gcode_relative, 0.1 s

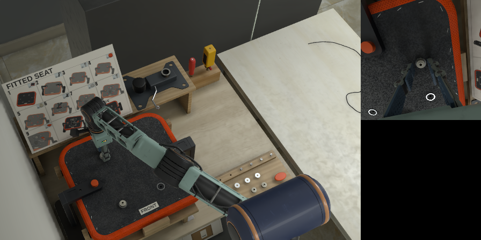R 619 324 261, 0 0 -100, 100 0 0, 36. Base. Camera -265 526 1865, 46 -27 -84, -47 -88 3

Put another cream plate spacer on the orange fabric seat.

G91 G1 X-6.8 Y-11.9 Z12.6
